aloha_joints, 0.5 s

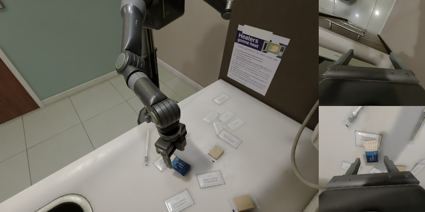R joints 34 52 46 47 -86 -26, 552 -628 65, 13 1 -99, -1 100 1, 70. L joints 40 33 65 29 -108 -4, 606 428 91, 0 0 -100, 0 100 0, 110. Torso joints 831. Camera 724 -884 616, -47 54 -70, 80 59 -8
[0.704, 0.572, 1.135, 0.514, -1.879, -0.064, 1.00, 0.593, 0.901, 0.807, 0.817, -1.502, -0.447, 0.64, 0.831]

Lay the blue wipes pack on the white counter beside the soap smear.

[0.705, 0.571, 1.131, 0.513, -1.877, -0.065, 1.00, 0.588, 0.871, 0.759, 0.802, -1.436, -0.461, 0.60, 0.831]
